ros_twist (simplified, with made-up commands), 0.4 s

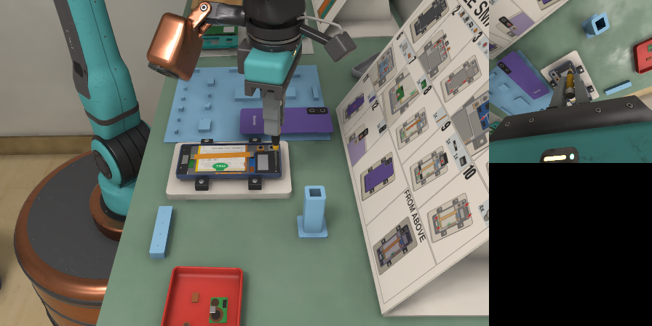R 513 -207 981, 0 0 -100, 7 -100 0, 15. Camera 679 -702 1364, -30 69 -66, 93 37 -3

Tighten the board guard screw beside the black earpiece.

twist: {linear: {x: 0.005, y: -0.005, z: -0.002}, angular: {x: 0.00, y: -0.01, z: 2.03}}
gripper: {position: 0.000}
